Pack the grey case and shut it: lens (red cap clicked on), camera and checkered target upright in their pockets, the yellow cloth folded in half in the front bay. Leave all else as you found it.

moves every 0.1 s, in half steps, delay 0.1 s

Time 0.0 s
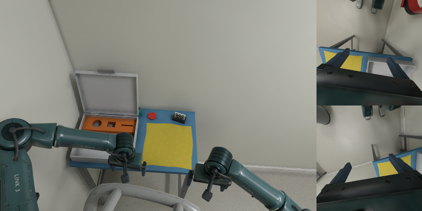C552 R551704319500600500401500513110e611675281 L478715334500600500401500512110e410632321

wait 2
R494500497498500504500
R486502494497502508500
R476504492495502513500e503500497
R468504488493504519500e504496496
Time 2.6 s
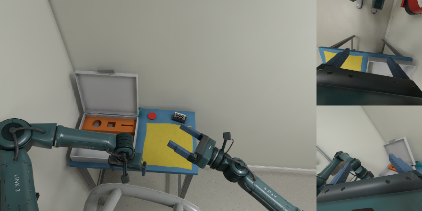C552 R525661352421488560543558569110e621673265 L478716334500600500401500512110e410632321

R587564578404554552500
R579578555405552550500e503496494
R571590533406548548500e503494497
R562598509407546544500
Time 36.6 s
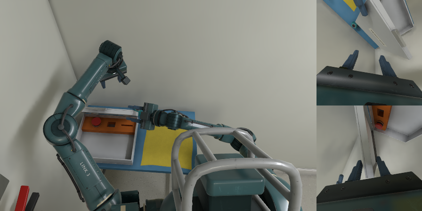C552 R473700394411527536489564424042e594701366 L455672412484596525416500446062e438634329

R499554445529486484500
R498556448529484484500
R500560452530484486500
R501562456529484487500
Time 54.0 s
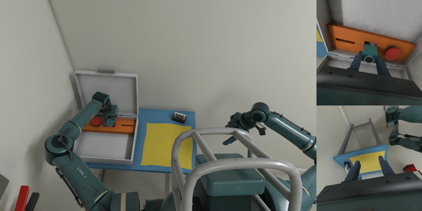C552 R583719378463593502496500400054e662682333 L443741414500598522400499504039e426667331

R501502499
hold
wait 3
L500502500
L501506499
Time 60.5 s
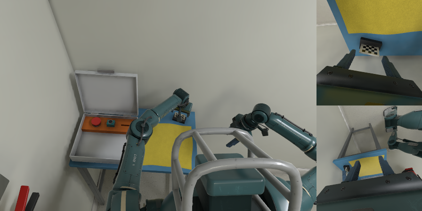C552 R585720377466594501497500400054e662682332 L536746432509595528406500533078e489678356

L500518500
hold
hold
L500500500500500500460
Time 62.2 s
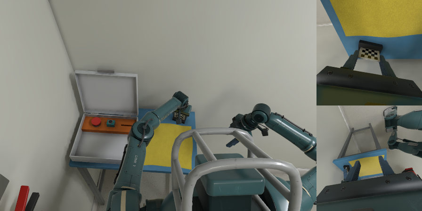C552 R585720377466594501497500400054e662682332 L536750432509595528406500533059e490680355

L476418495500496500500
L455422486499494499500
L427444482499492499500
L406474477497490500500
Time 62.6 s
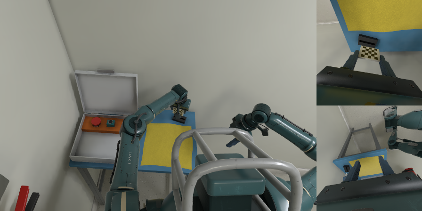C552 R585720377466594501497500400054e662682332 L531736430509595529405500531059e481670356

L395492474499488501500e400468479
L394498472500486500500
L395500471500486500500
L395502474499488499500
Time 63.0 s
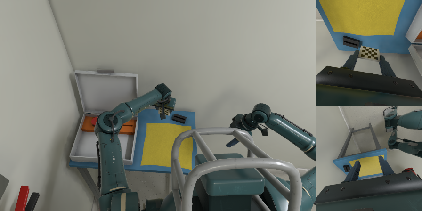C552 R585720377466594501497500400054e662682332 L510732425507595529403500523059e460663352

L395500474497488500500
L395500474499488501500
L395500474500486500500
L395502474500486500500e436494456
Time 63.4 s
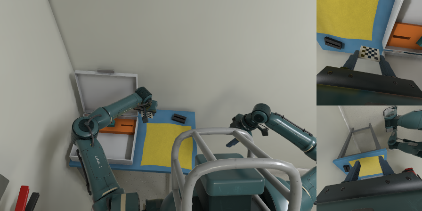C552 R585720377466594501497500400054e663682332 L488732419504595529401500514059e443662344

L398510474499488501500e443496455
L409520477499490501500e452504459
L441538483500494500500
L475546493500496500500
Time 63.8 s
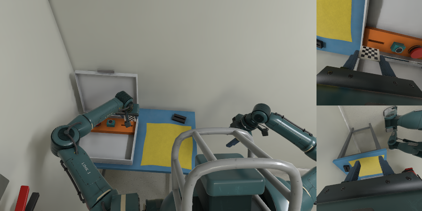C552 R585720377466594501497500400054e663682332 L467734413501596529400500505059e430662335

L496534498
hold
L500500500
L500500500
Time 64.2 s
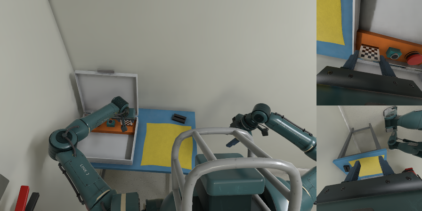C552 R585720377466594501497500400054e662682332 L464741412501596529400500503059e429664334

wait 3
L500502500
L500506503500502500500
L498510504
L500510503
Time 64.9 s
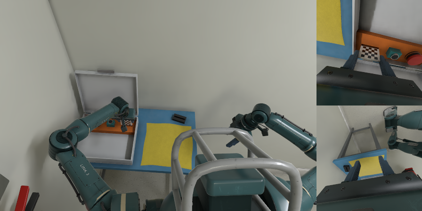C552 R585720377466594501497500400054e662682332 L464741413501596529400500503059e429665334

L500510503
L499510501
L500512500
L499512499
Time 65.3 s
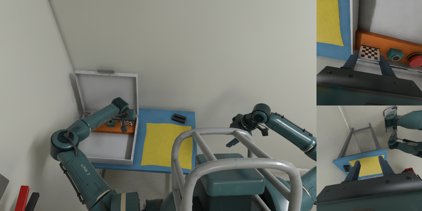C552 R585720377466594501497500400054e662682332 L464744413501596529400500504059e429666335

L500512500
L500510500
L500510500
L500510500
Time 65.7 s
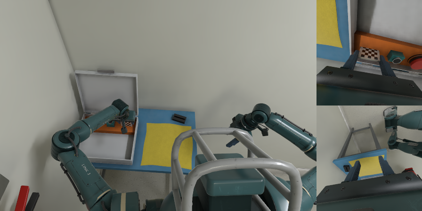C552 R585720377466594501497500400054e662682332 L464746413501596529400500504059e429668335

L500512500
L500512500
L500512500
L500510500
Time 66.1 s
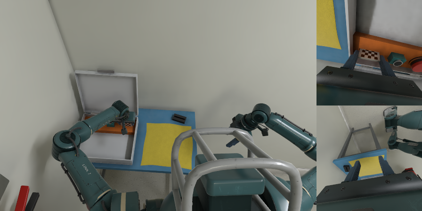C552 R585720377466594501497500400054e662682332 L464749413501596529400500504059e430669336

L501508499
hold
hold
L501502501499500499514
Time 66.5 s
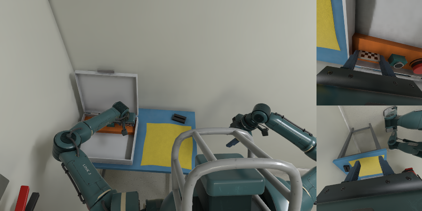C552 R585720377466594501497500400054e662682332 L464750413501596530400500504059e430669336

L501502501499500499513
hold
hold
hold
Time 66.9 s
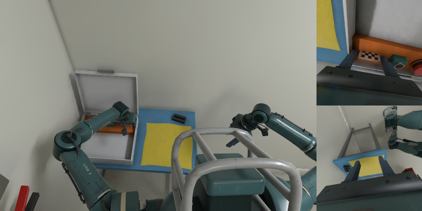C552 R585720377466594501497500400054e662682332 L464750413501596529400500504072e430669336

hold
R476516506499506493486 L500472500
R451532509498514486500 L504446499500496500468
R433544512497520481500e443522574 L516450497497484497500
R429548513495522480500 L527476491493470495500
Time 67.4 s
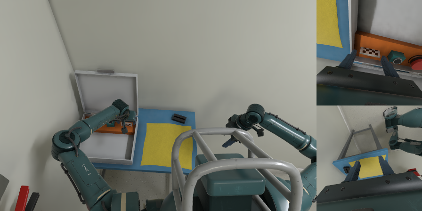C552 R578724379472596502490499400054e655686342 L465743413501596529400501501064e430666335

R424552515495522480500 L536494492490464495500
R424552515497522479500 L537502493490464495500e531490526
R426550513497522479500 L536504492490464495500
R426548513498522480500 L536504492492464494500
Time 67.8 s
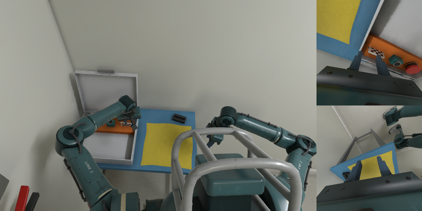C552 R562735382488599501474498403040e637691357 L472742411498597523403503476040e435664340

R433544512498520483500 L536504492493464495500
R446534509498516486500 L537504491493464495500
R469520504498510491500 L537504491490464495500
L537504491492464494500
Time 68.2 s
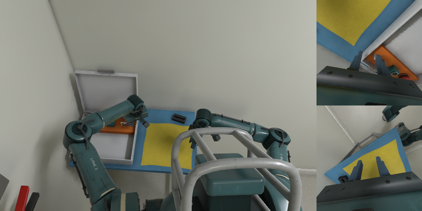C552 R550743384500600500461500408040e621694364 L480743410496599517413505451040e441664344

L539502492492464494500
L539502492492464494500
L536504492490464495500
L536504492490466495500
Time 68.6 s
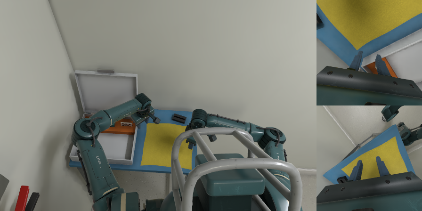C552 R549744384500600500460500408040e621695364 L488743408497599509430504429040e446665347

L539502492493466495500
L539502492493464495500
L536504492492466494500
L530504494493470495500
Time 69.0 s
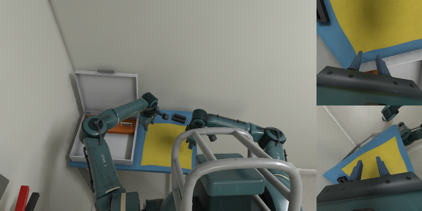C552 R549744384500600500461500408040e621695364 L495744406498600504448502415040e451666349

L519502497496482498500
hold
hold
hold
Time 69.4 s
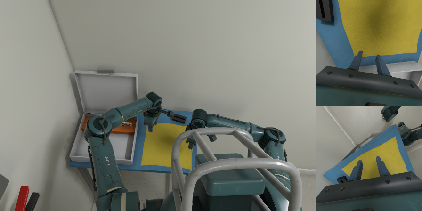C552 R549744384500600500461500408040e621695364 L499744406499600500461500408040e454667350

B500498502
B499494508
B499487517
R500500500 B499480526
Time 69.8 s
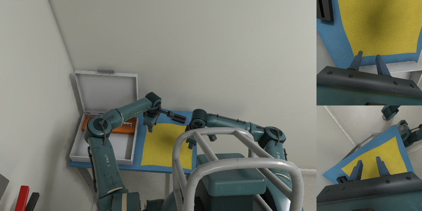C552 R549744384500600500463500407040e621695366 L498744405500600500463500407040e454667348

B498475534
B498470540
B498467544
B498465547
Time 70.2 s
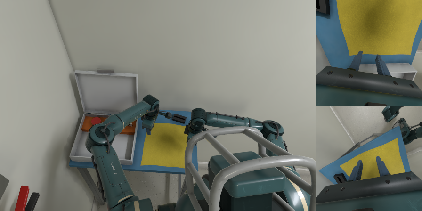C552 R548744385500600500472500404040e622695372 L496744401500600500471500404040e457667342

B498465547
B498466545
B498469542
B498473537
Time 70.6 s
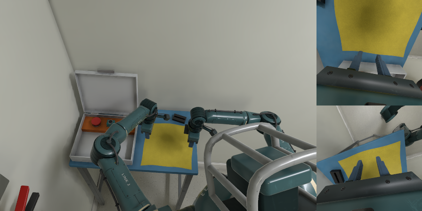C552 R548744387500600500485500401040e623695384 L494744395499600500485500401040e463667331

B499478530
B499484521
B499491513
hold
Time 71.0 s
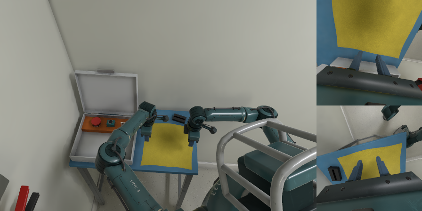C552 R548744388500600500493500400040e622695393 L493744392499600500493500400040e468667324

hold
hold
hold
hold
R503524503500498500500 L500524500500498500500
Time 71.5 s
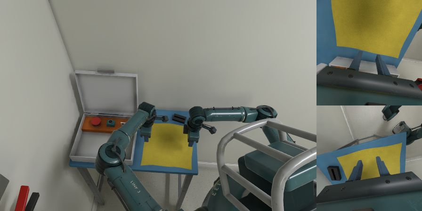C552 R547744388500600500493500400040e622695392 L493744391499600500493500400040e468667324

R505546506 L499548501500496500500
R507554507500498500500 L497558500
R505548506500496500500 L497550500500496500500
R504540502 L500540500
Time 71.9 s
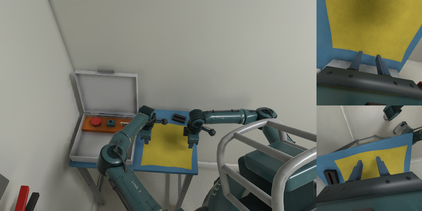C552 R548752389500600500495500400040e623699391 L492753391499600500495500400040e469673325

R501530501 L500532500
R500518500 L500518500
L500506500501500499500
hold
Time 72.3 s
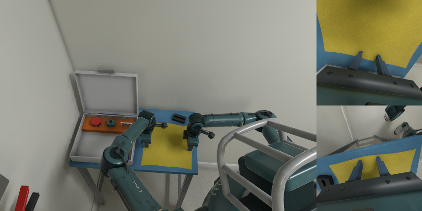C552 R549758389500600500496500400040e623701390 L492759391499600500496500400040e470675326

hold
R500500500 L500502500
R500504500 L500504500
R500508500 L500508500
R500512500 L500512500
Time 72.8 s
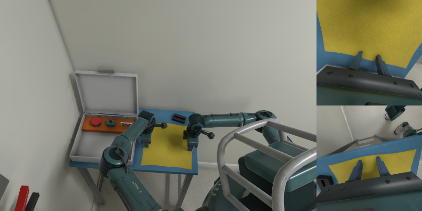C552 R548758389500600500496500400040e623701390 L492759391500600500496500400040e470675326

R500516500 L500516500
hold
hold
hold
R500514500500500500494 L503514500499500499494
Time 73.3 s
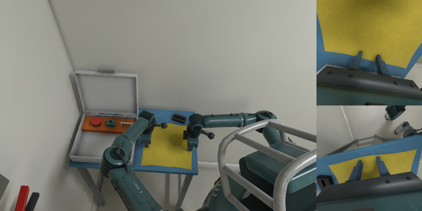C552 R548758389500600500496500400040e623701390 L492759391499600500496500400040e470675326

R497514500500500500490 L503514500499500499490
R500514500
R501514501500502500490 L499514499501500499490
R501514501500502500490 L500514500500500500490
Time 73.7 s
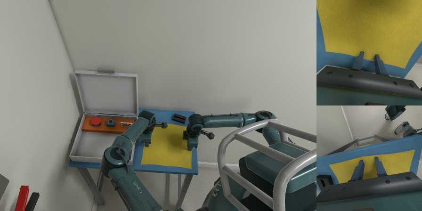C552 R548758389500600500496500400027e623701390 L493759391500600500496500400027e470675326

R500514503499500499493 L500514500500500500493
hold
R503514503500500500493 L499514501500500497493
R501514501
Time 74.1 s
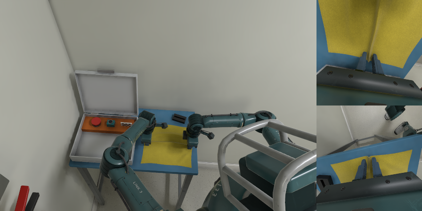C552 R548758389500600500496500400016e623701390 L493759391499600500496500400017e470675326

R501514501499500499494 L500514500500500500494
R503514500499500499494 L499514501500500500494
hold
hold
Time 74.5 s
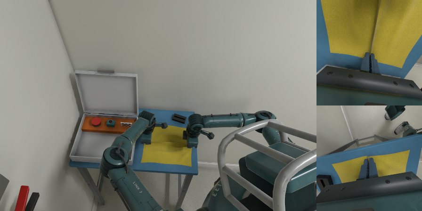C552 R548758389500600500496500400003e623701390 L493759391500600500496500400003e470676326

R503514503
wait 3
R498480504501500504500 L494480503501502504500
R494442508502500509500 L488442505502502509500
R488406508504500513500 L485404508505500512500
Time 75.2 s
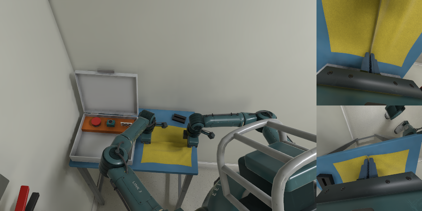C552 R547753390497600501496501400003e624699391 L492754392497600501496501400003e469672325

R486392505505500514500 L486390505505500514500
R484388506505500514500 L484388506505500514500
R480390507505500514500 L480390507505500514500
R467396508506500516500e487450512 L466396507503498516500
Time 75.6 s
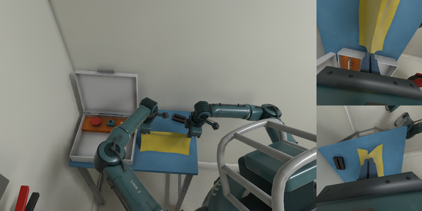C552 R544730391486599505496504400003e625691394 L488730393487599505495504400003e468658323

R449406509505500517500e470456508 L447406507505498517500e502446485
R420436510505498517500 L420436507505498517500
R398468509505498517500 L399464508505498517500
R385490507506498519500 L385490507505498517500
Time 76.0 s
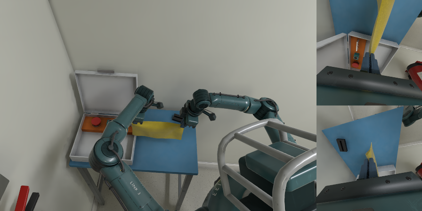C552 R532716392475597508496507400003e619685395 L476716394476597508496507400003e468651320

R382500507506498519500 L382498507506498516500
R382504507506496516500 L384502506505498514500
R383506508506498516500 L384504506505498514500
R383506508505498517500 L382504507506498516500
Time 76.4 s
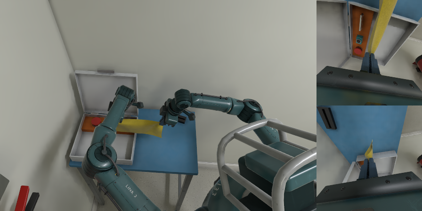C552 R507715394464593510497510401003e601685392 L451715396466593510497510401003e464652316

R385506507505498517500 L384502506506498516500
R384506506508498517500 L384502506506496516500
R386510508508498517500e420492456 L388508507505496514500
R406528512505498512500 L410528511502498511500
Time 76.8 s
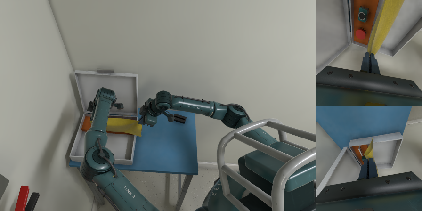C552 R482716395453587513497513401003e584684385 L427716397456589513498514401003e462657315

R431548516504498507500 L436550515501500507500
R462564518 L465564518
R484568515500500503500 L485566513
R495566494 L493562493
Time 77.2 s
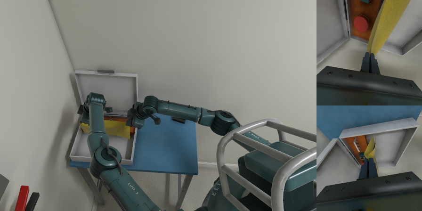C552 R470726398449585513498514401003e571685376 L415726399453587514497514401003e465666321

R494562470497500500500 L493558469499500501500
R491558449494500500500 L491558449493500501500
R492558440490500501500 L490558441490500501500
R492560437490500501500 L490558436489500499500e472504469
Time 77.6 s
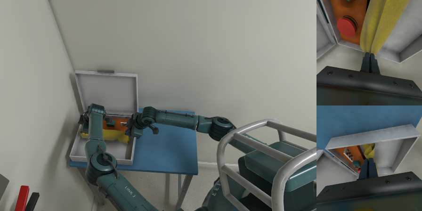C552 R468740389448585510498510401003e570694372 L413741390452587510497510401003e460671316

R492560434489500499500 L489558434489500499500
R493554433489500499500e494528481 L490554436490500501500
R493548436490500501500e497524484 L490550436490500501500e472516460
R494538443493500501500 L493538442493500501500e474514459
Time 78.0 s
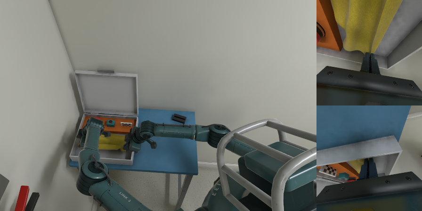C552 R466752376448586503497502400003e569701368 L411752377452588503497502400003e455673309

R495530450494500500500 L494528449494500500500
R499516469 L497514470
R501506489
hold
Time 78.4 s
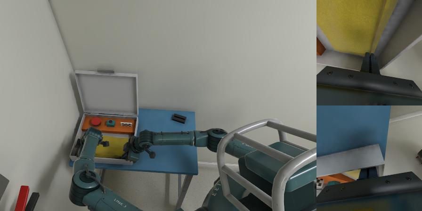C552 R465755368448585501497500400003e569703366 L411756370452588501497500400003e452674304

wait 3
L499502501
L497502500
hold
hold
R501504501500500500516 L499500501500500500516
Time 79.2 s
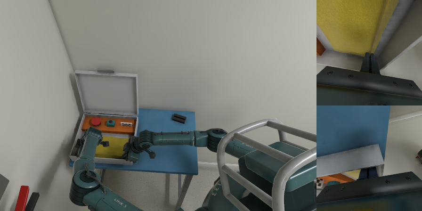C552 R465755369448585501498500400003e569703366 L410756370452588501497500400003e452674304

hold
hold
hold
hold
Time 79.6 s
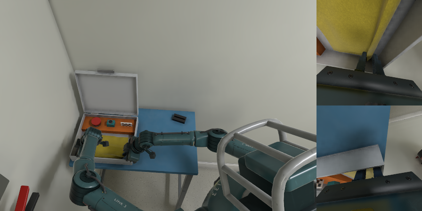C552 R465755368448585501498500400018e569703366 L410756370452588501497500400019e452674304

hold
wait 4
R514478501 L513476499
R530454500 L530448500
R543432499500500500500 L541422503503500500500
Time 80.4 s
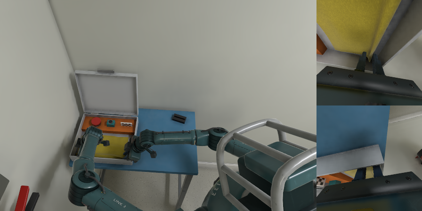C552 R467753369448585501497500400019e570703368 L412753370452588501497500400019e451673303

R554428500500500500521 L543414509507500499529
R565430503 L539408519516500497500
R575440505499500499500 L537406529522502494500
R580446505 L532406536529502493500
